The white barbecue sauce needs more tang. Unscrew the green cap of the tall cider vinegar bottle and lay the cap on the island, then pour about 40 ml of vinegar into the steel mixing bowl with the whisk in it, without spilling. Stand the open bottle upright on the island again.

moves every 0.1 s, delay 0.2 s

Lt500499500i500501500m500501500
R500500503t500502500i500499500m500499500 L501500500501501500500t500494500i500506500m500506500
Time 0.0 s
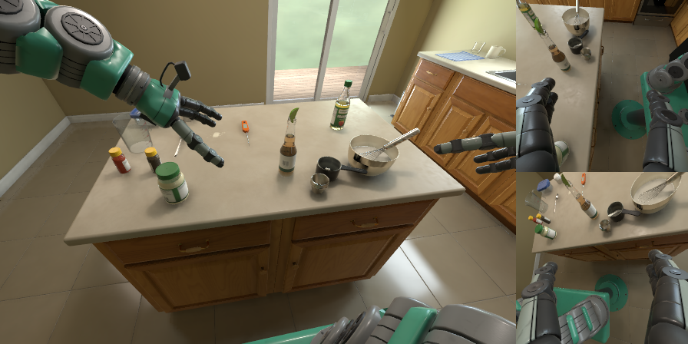C542 R596559326455573551589541521126t500425646i512574647m488574647e589507240 L478559342570570515519503402126t500575645i512426647m488426647e406509273

R499502507501501499500t500509503i500493502m500493502 L502499501502502501500t500488500i500512500m500512500
R498505515502503498500t500502500i500498500m500498500 L505498502504503502500t500488500i500512500m500512500
R497508522504504497500t500507502i500495502m500495502 L507497503506505502500t500490500i500511500m500511500
R496511531505506497500t500515503i500488503m500488503 L509497503509508503500t500493500i500511500m500511500
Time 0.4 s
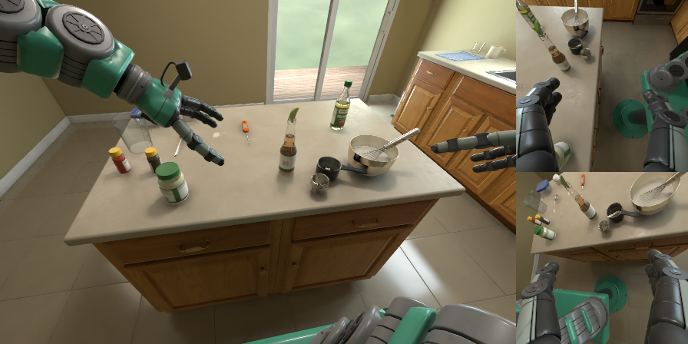C542 R595559328456573552590540520124t500429647i512571648m488571648e589507241 L478558342570570515517505402115t500567646i512435647m488435647e406509273

R495514539506507496500t500501500i500499500m500499500 L512496504512510504500t500495500i500511500m500511500
R495516545507508495500t500507501i500494501m500494501 L514495505513511505500t500495500i500511500m500511500
R495516547508509494500t500491497i500508497m500508497 L514494505513512505500t500494500i500511500m500511500
R494517548508509494500t500493497i500505497m500505497 L514494505514512505500t500493500i500511500m500511500
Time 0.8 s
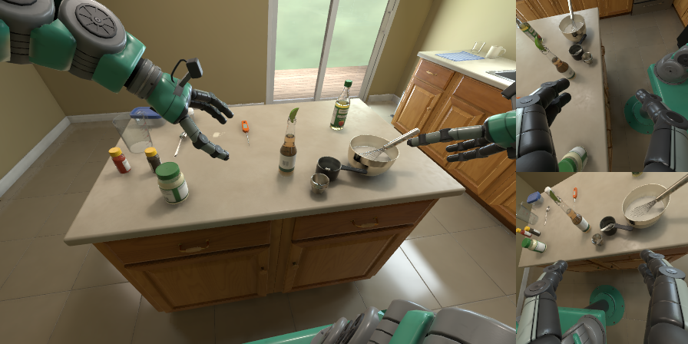C542 R594564340462572559592535516107t500439649i512563650m488563650e587508246 L482557344568571517506517402095t500558646i512446647m488446647e409508274

R494517548509509494500i500506498m500506498 L514494505514512505500t500492500i500510500m500510500
R494518548509509494500 L514494505514512505500t500491500i500505500m500505500
R495517548509509494500 L514495505513512505500t500491500i500503500m500503500
R494518548508509494500 L515495505513512505500t500491500
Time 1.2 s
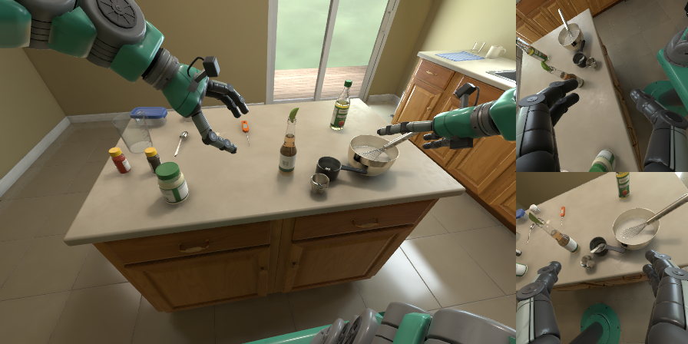C542 R592572364477567571596525507122t500430646i512570647m488570647e585509256 L489554346565573519484538409073t500550646i512459647m488459647e413506276

R493518548508510494500 L515494505513512506500t500499499i500505499m500505499
R493517549509510494500 L515494505513512506500t500488498i500513498m500513498
R494517548509509494500 L514495505513513506500t500499500i500501500m500501500
R493518548508509495500 L514496505513513506500t500498500i500497500m500497500
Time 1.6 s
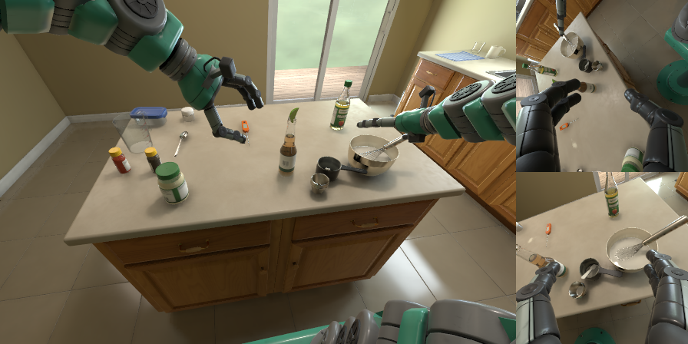C542 R590579385492560580598517497124t500429645i512570647m488570647e583512270 L495551349562575522464553423063t500542646i512463646m488463646e418504279

R493518549508509495500 L515495505513513506500i500493501m500493501
R494518549509509494500 L515494505513512506500
R494518549509509494500 L514494505512512506500
R494518549508510494500 L514494505512513506500
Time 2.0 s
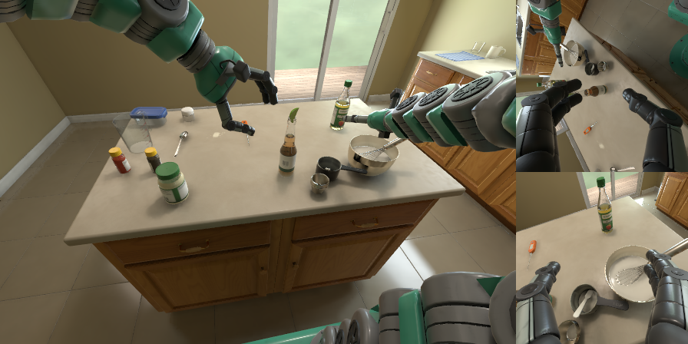C542 R588586406506551586599511487124t500429645i512570647m488570647e581516289 L501549351560576525446561442060t500539645i512463646m488463646e424503281

R494517549509510493500 L514494506512513506500
R493518550509509493500 L515494505512513507500
R493517550509509494500e472525559 L515494505512513507500
R495518549508509495500 L514495505512513507500
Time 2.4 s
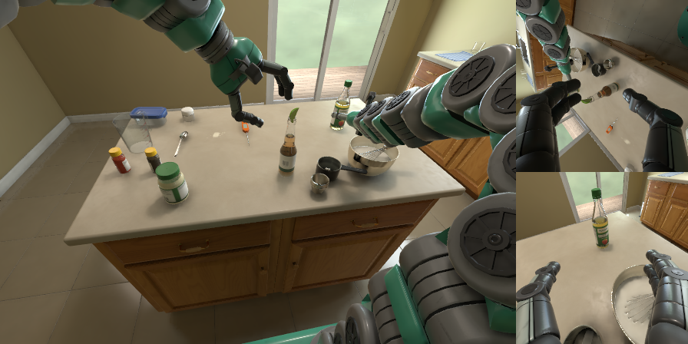C542 R586593427521540589597505475124t500429645i512570647m488570647e575524313 L507547353557577527431563465061t500539645i512462647m488462647e430501283

R497520547507508495500 L514495505512513507500
R501519546506506496500 L514494505512513507500
R505520544505505496500 L515494505511513507500
R508521542 L515495505510513507500
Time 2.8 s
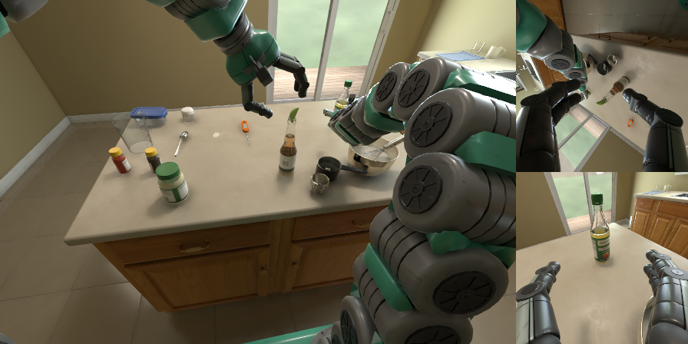C542 R585600448533530589594501465124t500429645i512570647m488570647e565534336 L513544355554578530420559491061t500539645i512462647m488462647e436500285

R512520539 L514496505510513507500
R513520534501501499500 L512495505510512506500
R511515528 L510494504509510505500
R508512521501500500500 L508496503506507504500
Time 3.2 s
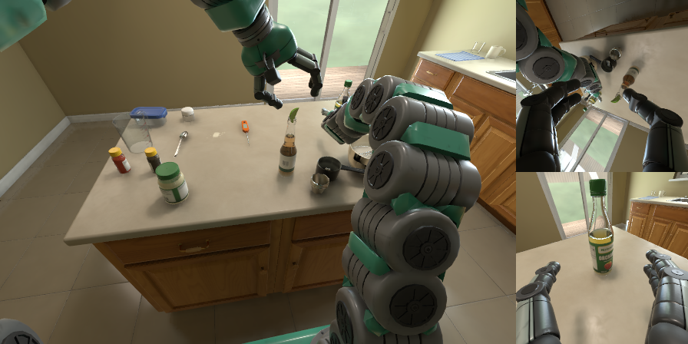C542 R589608465537527589592500462124t500429645i512570647m488570647e563546354 L519542357552580532414549516061t500539645i512462647m488462647e443499287

R506507514 L505498502504504503500
R503506507 L503500501
hold
hold
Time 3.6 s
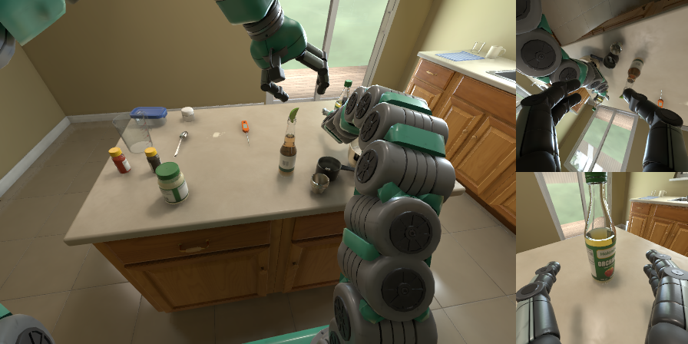C542 R593613473537526589592500461124t500429645i512570647m488570647e564553362 L522541359550580534414543528061t500539645i512462647m488462647e447498288

R500500501t500501500 L500500500500501500500
R502501505t500508500i500495500m500495500 L501499500501502501500
R504502510t500513500i500489500m500489500 L503499501502503502500
R507504518i500489500m500489500 L506499502504504503500
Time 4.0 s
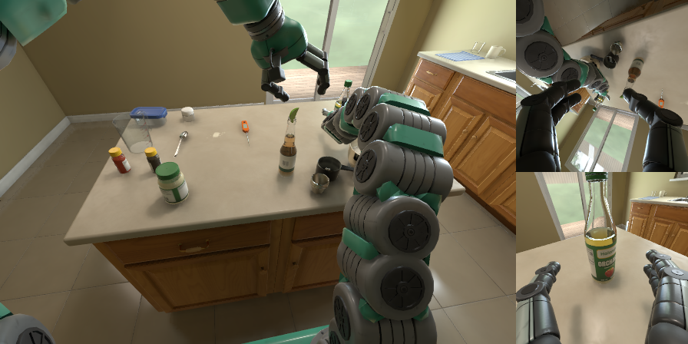C542 R593613474537526589592500461123t500430645i512570647m488570647e565554363 L522541359550580534414542528061t500539645i512462647m488462647e447498288

R509506526t500508500i500490499m500490499 L508498503505506504500
R511510530t500505500i500490499m500490499 L510496503507509506500
R513511533t500504500i500489500m500489500 L512495504508512507500
R513510532t500505500i500488500m500488500 L513494505509513507500
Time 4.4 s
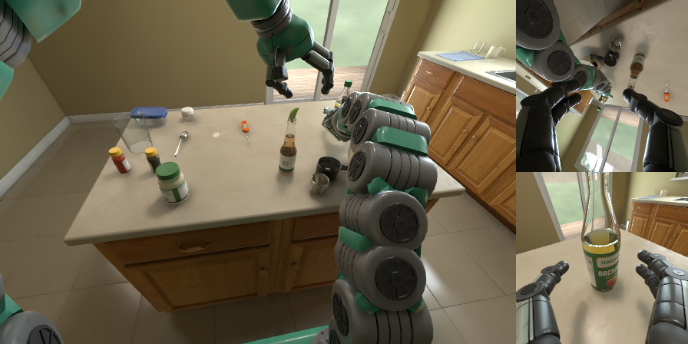C542 R596615483537526589592500461097t500443646i512557647m488557647e565559368 L525540360549580535414536537061t500539645i512462647m488462647e450498288

R512510531t500506500i500487500m500487500 L513494505509512508500
R511506526t500507500i500488500m500488500 L514495504510512508500
R508507520t500508500i500488500m500488500 L514495505510513508500
R506503513t500508500i500488500m500488500 L514495505509513508500
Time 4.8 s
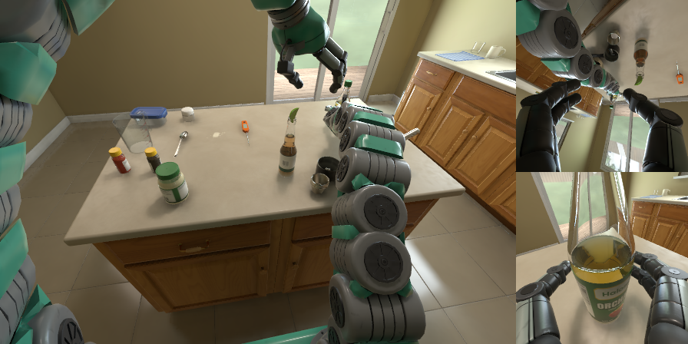C542 R601619496537526589592500461077t500449646i512543647m488543647e566569378 L531537361546581536420520557061t500539645i512462647m488462647e457498290

R504503508t500508500i500488500m500488500 L514495506509513508500
Rt500509500i500488500m500488500 L514495505509513509500
Rt500511500i500488500m500488500 L513494504509513509500
Rt500512500i500488500m500488500 L514495505509513509500
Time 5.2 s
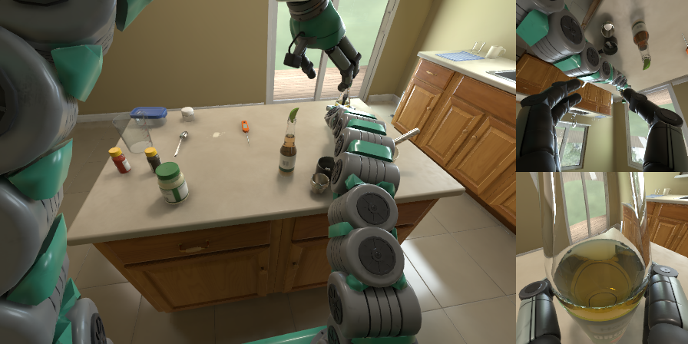C542 R604621501537526589592500461055t500458646i512530647m488530647e567575383 L536535364544581539432502573061t500539645i512462647m488462647e466498291

Rt500512500i500489500m500489500 L514496505509513509500
Rt500512500i500495500m500495500 L514494505508512508500
Rt500513500i500499500m500496500 L512495504508512508500
Rt500507500i500499500m500499500 L511498504507510507500
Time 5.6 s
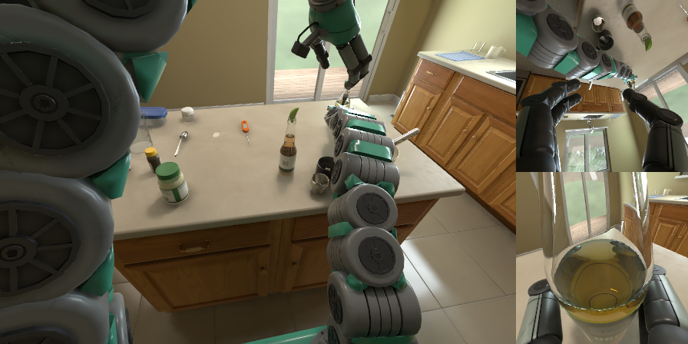C542 R604621501537526589592500461029t500471646i512517647m488517647e567576383 L542533366540582541448484584061t500539645i512462647m488462647e475499292

Rt500506497i500492497m500492497 L509496504506508505500
Rt500516492i500481492m500482492 L506496503504506504500
Rt500524487i500477489m500477489 L504499501503504503500
Rt500522489i500484493m500480491
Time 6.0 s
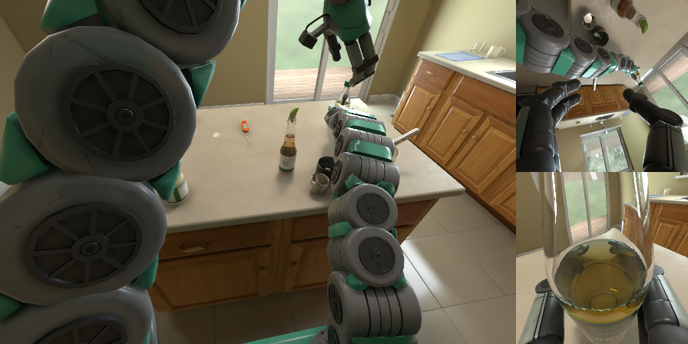C542 R604621501537526589592500462018t500479645i512514646m488515646e567576383 L546531368538582543462472588061t500539645i512462647m488462647e483500294

Rt500521490
Ri500490497m500483493 L500500500
Rt500521491i500489497
R499499499
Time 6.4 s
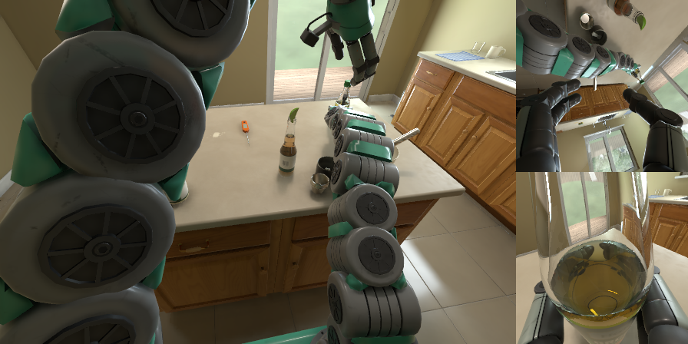C542 R604621501537526589592500461007t500484642i512506641m488509643e567576383 L547531368538582543465469589061t500539645i512462647m488462647e484501293

R499496498t500521490m500483493
R499491497
R499482494500499499500
R497475489
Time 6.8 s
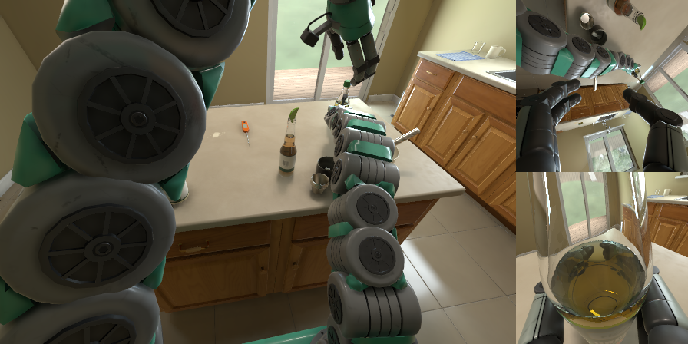C542 R603620501537525589592500462007t500483642i512506642m488509643e566575383 L547531368538582543465469589061t500539645i512462647m488462647e484501293

R495468481500497498500
R493464474500494497500
R493466467500492495500
R492467463501490494500 L500500500
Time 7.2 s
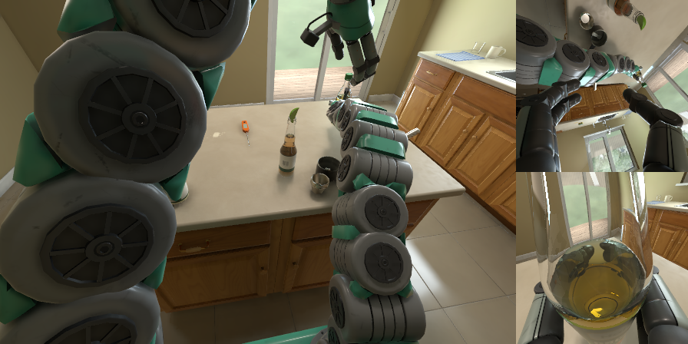C542 R601610495534523591594498465007t500483642i512506642m488508643e567567378 L547531368538582543465469589061t500539645i512462647m488462647e484501293

R490470459501488494500e525467456
R488469457501486493500e529470453
R487470456501485492500e532474450
R487471455501485492500e534479449
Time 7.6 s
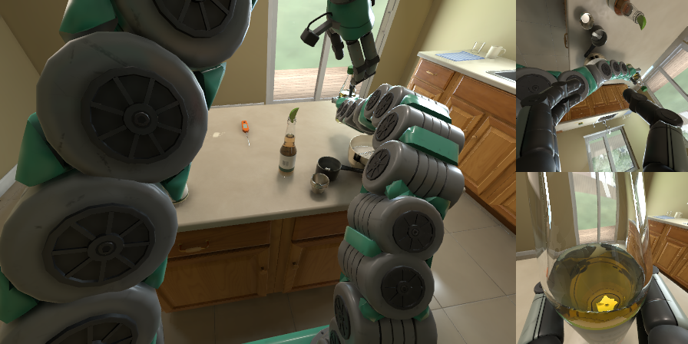C542 R596597479522517596597490479006t500483642i512505642m488508643e576552361 L547531368538582543465470589061t500539645i512462647m488462647e485501294

R487471455502485492500e535483448
R486472455502484492500e536489447
R485477454502483492500e539496447
R486480452502483492500
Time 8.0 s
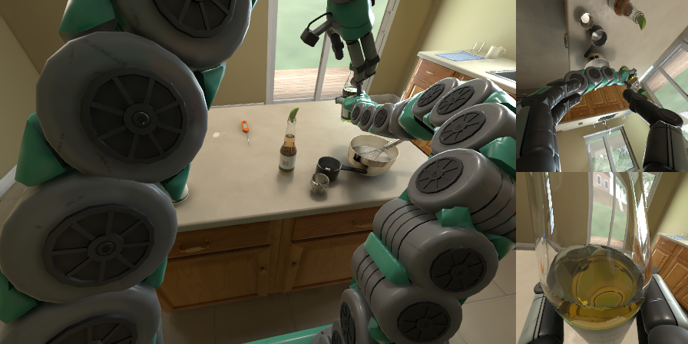C542 R590586460505512599597477498006t500483642i512505642m488508643e588543340 L547531368538582543465470589061t500539645i512462647m488462647e485501294

R485487451502483491500 L502501501
R484491450503483490500e537515448 L504503502
R484494450503483491500e525505455 L508506504
R482496450502482491500t500522490i500491497e514492462 L511507505
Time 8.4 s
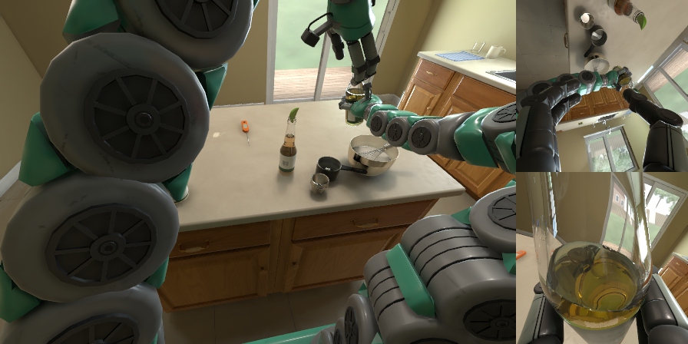C542 R584579439484509598592465518006t500483642i512505642m488508643e603543318 L548531368538582543465470589061t500539645i512462647m488462647e485501294

R483498450502482491500e503480470 L514510507
R483501451501482491500 L517511508
R485502457501484492500 L516511508
R489502465501487493500 L514509507
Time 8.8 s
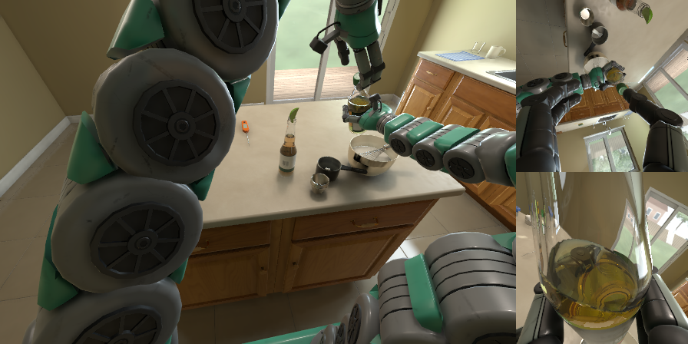C542 R577578418463508593580452536006t500483642i512505642m488508643e610542300 L553535371538582543465470589061t500539645i512462647m488462647e489503296

R493500475500490495500 L510508505
R495499484500493497500 L507506503
R497498491 L504503502
hold
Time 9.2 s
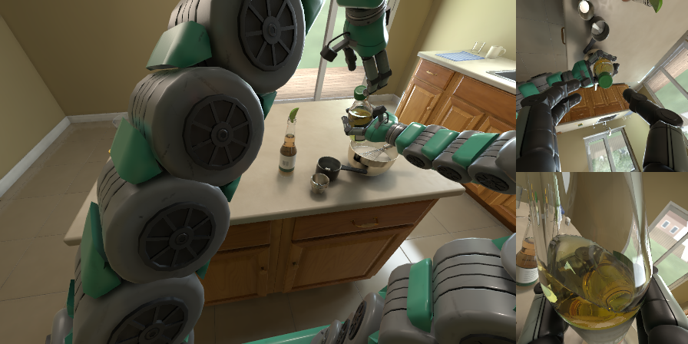C542 R572579404450510586569444546006t500483642i512505642m488507643e607534294 L558539373538582543465470589061t500539645i512462647m488462647e494507299

R500498499499499499500
hold
hold
L501502501t500498500i500502500m500502500
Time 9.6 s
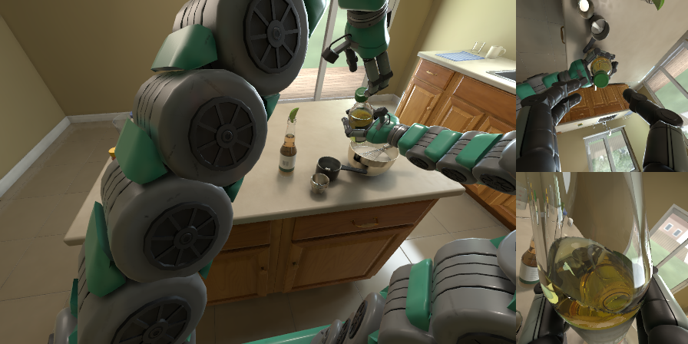C542 R571579403448510585568444548006t500483642i512505642m488507643e606533293 L559539374538582543465469589061t500539645i512462647m488462647e495507299

R500499500499500499500 L503506502t500495500i500505500m500505500
L505510503
L506513505500499501500t500495500i500505500m500505500
L507514506t500495500i500505500m500505500
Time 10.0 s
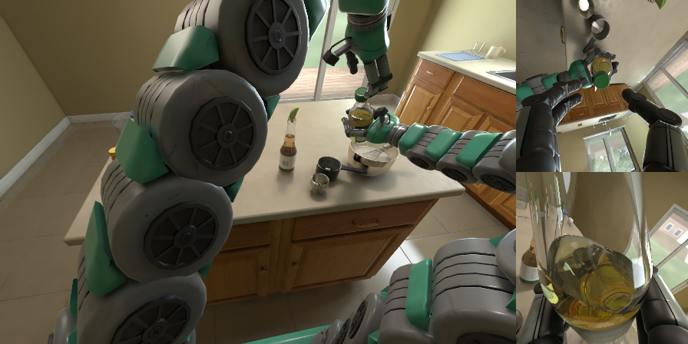C542 R571579403448510585567444548006t500483642i512505642m488507643e606533294 L560541374538582543465469589056t500537645i512464647m488464647e495508299

L507514506t500495500i500505500m500505500
L505512505t500495500i500505500m500505500
L504510505t500495500i500505500m500505500
L503507504t500495500i500505500m500505500
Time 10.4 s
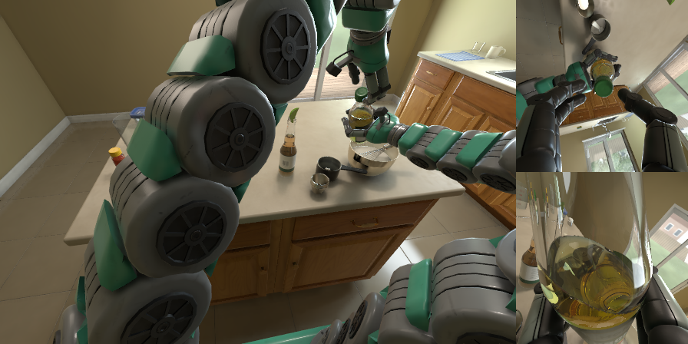C542 R571579403448510585567444548006t500483642i512505642m488507643e606532294 L563547377537582543464469588045t500531645i512469647m488469647e498510301

R500499500499500499500 L502505502t500495500i500505500m500505500
L501503501t500495500i500505500m500505500
Lt500495500i500505500m500505500
Lt500501500i500505500m500505500
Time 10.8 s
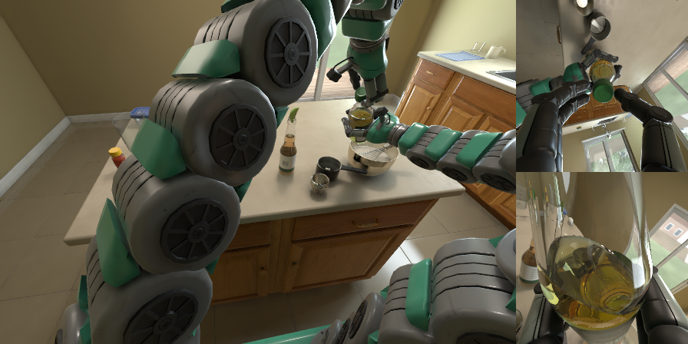C542 R571579403448510585567444548006t500483642i512505642m488508643e606532294 L564550378537582544464469588034t500526645i512475647m488475647e498511302

Li500505500m500505500
Li500505500m500505500
Li500505500m500505500
Li500506500m500505500
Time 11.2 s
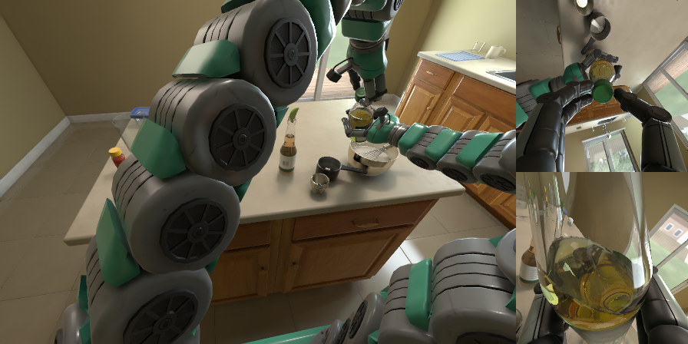C542 R571579403448510585567444548006t500483642i512505642m488507643e606532294 L564550378537582544464469588028t500526646i512480647m488480647e498511302

Li500501500m500505500
Lm500506500
Li500502499m500501499
Lt500487496i500512496m500509496
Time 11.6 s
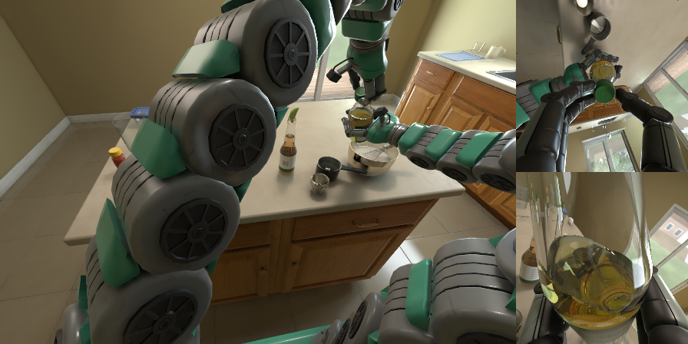C542 R571579403448510585567444548006t500483642i512505642m488507642e606532294 L564550378537582544464469588026t500527646i512483647m488485647e498511302

Lt500476491i500519492m500516492
Lt500475490i500519492m500517492
Lm500517493
Rt500522489i500492497 L500500499501500500500m500517493
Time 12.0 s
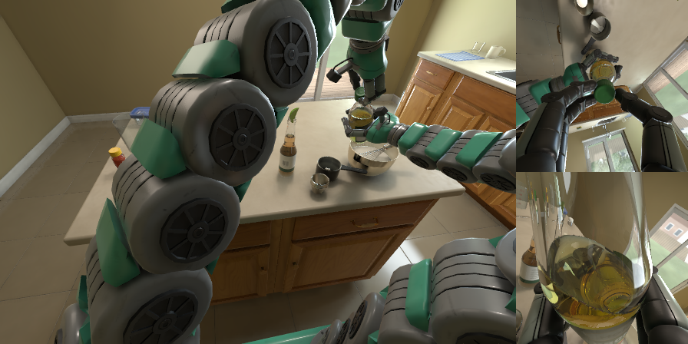C542 R571579403448511585567444548006t500483642i512505642m488507642e606532294 L564550378537582544464469588022t500525645i512485646m488487646e498511302

Lt500476491i500520492
L500499500t500475490m500518492
Lt500472488i500522490m500520491
Lt500470486i500525489m500523489
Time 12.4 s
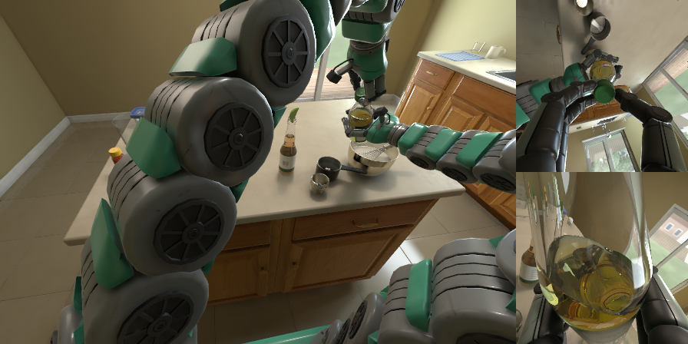C542 R571579403448510585567444548006t500483642i512505642m488507642e606532294 L564550378537582544464468588022t500525645i512485646m488487646e498511302

L500499500498495497500t500469485i500525488
L500499500493485492500
L500499500488474486500
R500499500 L500499501484464481500e504504500
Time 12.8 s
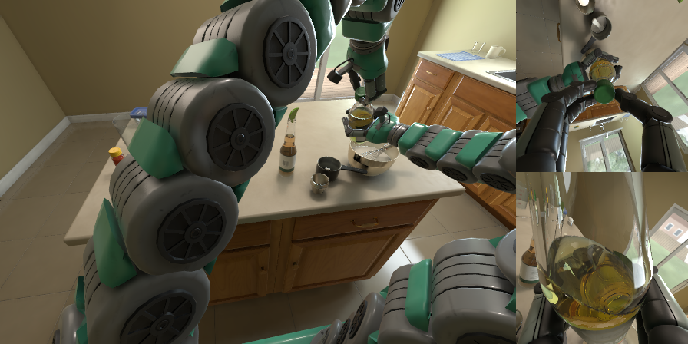C542 R571579403448510585567444548006t500483641i512505642m488507642e606532294 L564550378537582544462470587021t500524645i512485646m488487646e498511302

L500498502481458477500e505505500
L500498502480455476500
L499498502481455476500
L500498501481455477500
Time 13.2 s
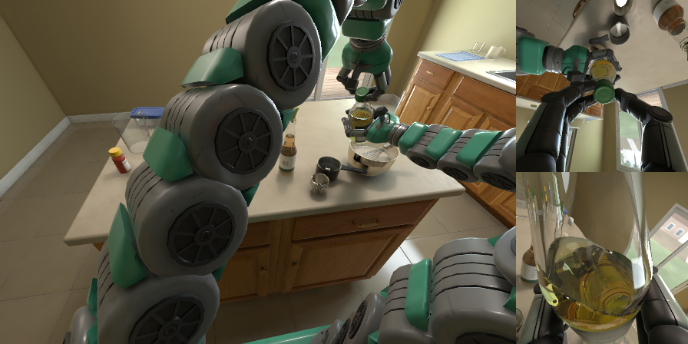C542 R571579403448511585567444549006t500483641i512505642m488507642e605532294 L564549379537582543417509555021t500524645i512485646m488487646e500513302

L499498501480455477500
L499499502480455476500e506506498
L498500501481456476500e507507497
L498500501481456477500e510508496
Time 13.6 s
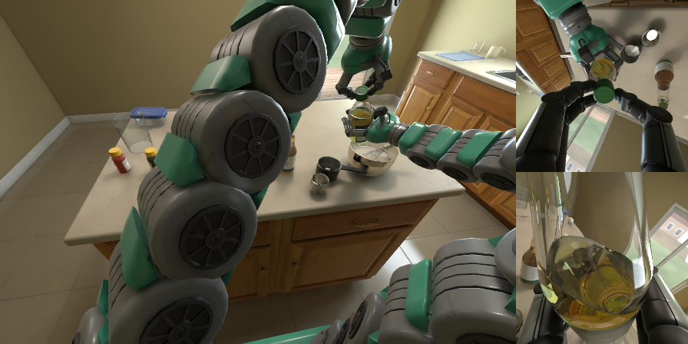C542 R571579403448511585567444548006t500483641i512505642m488507642e605532294 L564549379537582544413547486021t500524645i512485646m488487646e501514303

L498500500480456477500e514510496
L498500500481457478500e510507496
L498501500481457478500e505504497
L498500499481458478500e500500497
